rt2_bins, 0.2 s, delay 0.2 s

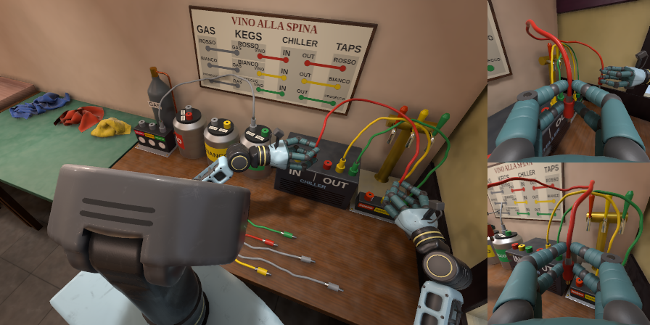R 607 -242 272, 84 54 -3, 54 -84 0, 3, tips 18 -10 130, 19 10 130, -19 12 131, -19 -14 131. L 583 2 312, 64 -77 -3, -77 -64 1, 3, tips 19 11 130, 19 -8 130, -19 -13 131, -19 13 131. Base. Camera 17 -119 806, 60 38 -70, 53 -85 -1

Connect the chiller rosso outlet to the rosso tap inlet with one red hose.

0 155 134 113 129 127 124 255 128 128 128 128 128 128 128 128 128 128 128 128 155 128 120 127 128 130 255 128 128 128 128 128 128 128 128 128 128 128 128 128 128 128
